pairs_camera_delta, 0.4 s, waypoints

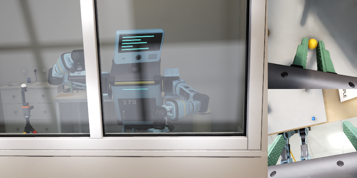R -309 10 1695, 4 98 18, -99 2 12, 110. L 145 331 1566, 6 99 13, -84 12 -52, 17. Base. Camera 643, -4 -98 -17

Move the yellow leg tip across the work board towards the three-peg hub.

R: position x=+0 y=+1 z=-1 rotation rx=+0.1 ry=+0.0 rz=+0.0 | L: position x=+1 y=+8 z=+1 rotation rx=+0.1 ry=+0.0 rz=-0.1 grip=+20 | base forward=+0 left=+0 turn_left=+0.0
